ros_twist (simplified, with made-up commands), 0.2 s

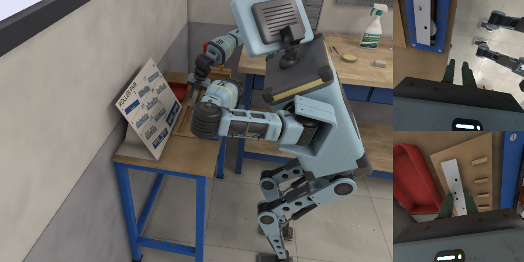R 557 -246 27, 23 0 -97, -97 4 -23, 26. L 337 52 72, 0 0 -100, -100 1 0, 18. Base. Camera 243 1217 951, 16 -78 -61, -98 -21 1

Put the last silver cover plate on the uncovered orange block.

right_twist: {linear: {x: -0.002, y: 0.004, z: 0.027}, angular: {x: -0.02, y: 0.16, z: 0.00}}
right_gripper: {position: 0.037}
left_twist: {linear: {x: 0.000, y: 0.000, z: 0.000}, angular: {x: 0.00, y: 0.00, z: 0.00}}
left_gripper: {position: 0.018}
cmd_vel: {linear: {x: 0.000, y: 0.000}, angular: {z: 0.00}}
